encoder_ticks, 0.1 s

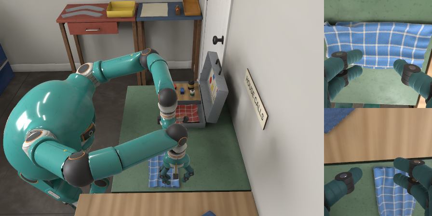R joints 142 66 -105 83 -64 86 33, 580 -215 156, 0 -1 -100, -99 -16 0, 40, tips 0 -29 145, 12 28 147, -12 28 147. L joints 137 38 -85 80 -70 90 -10, 521 -22 149, 0 0 -100, 17 -99 0, 40, tips 0 29 146, 12 -28 147, -12 -28 146. Torso joints 356. Base. Camera 649 -796 1014, -14 74 -66, 98 17 -2
3666,2794,855,2992,1322,3022,2419,40,0,-29,145,12,28,147,-12,28,147,3602,2482,1082,2960,1257,3074,1939,40,0,29,146,12,-28,147,-12,-28,146,356,0,0,2048

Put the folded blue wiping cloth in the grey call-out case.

3665,2794,855,2992,1322,3022,2419,40,0,-29,146,12,29,147,-12,27,147,3590,2484,1078,2976,1252,3061,1953,40,0,30,146,12,-28,147,-12,-28,147,356,0,0,2048
